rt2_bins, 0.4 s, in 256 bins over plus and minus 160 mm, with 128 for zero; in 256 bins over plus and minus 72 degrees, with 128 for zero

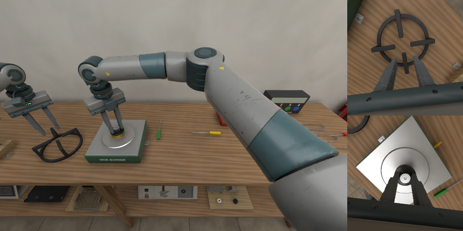R 623 111 105, 0 0 -100, 47 -88 0, 31. L 706 400 87, 0 0 -100, -50 87 0, 42. Base. Head -15 40. Camera 139 -19 547, 74 -19 -65, -25 -97 0

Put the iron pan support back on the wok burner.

0 128 128 128 128 129 209 192 128 128 128 128 128 128 171 128 128 128 128 128
